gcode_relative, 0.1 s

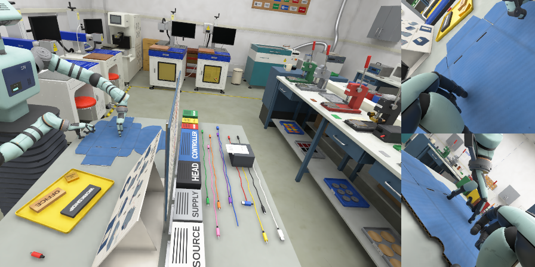R 384 -23 865, 43 16 -89, 84 30 46, 32, tips 14 8 91, 13 67 92, 5 37 63. L 533 51 863, 1 0 -100, -20 98 0, 52, tips 12 5 104, 12 -83 105, 5 -37 62. Base. Camera 921 -1039 1538, 7 86 -51, 99 -2 11

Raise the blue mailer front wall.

T1 G91 G1 X1.6 Y1.2 Z6.7 A0.9 B-1.9 C2.0 S16.6
T1 M100 (thumb) -0.6 0.0 -1.0
T2 G91 G1 X0.0 Y0.0 Z0.0 A0.0 B0.0 C0.0 S37.5
